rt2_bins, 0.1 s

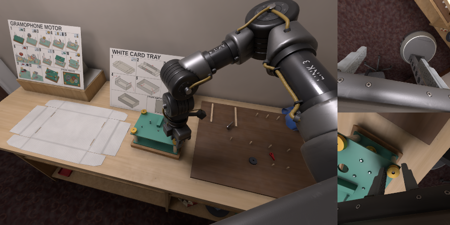R 435 -145 113, -1 0 -100, -98 -18 1, 33. L 295 459 311, 0 0 -100, 0 -100 0, 110. Base. Head -17 48. Camera 126 -23 649, 64 -19 -75, -29 -96 0

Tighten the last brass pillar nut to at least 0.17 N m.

0 128 128 128 128 128 170 179 128 128 128 128 128 128 0 128 128 128 128 128
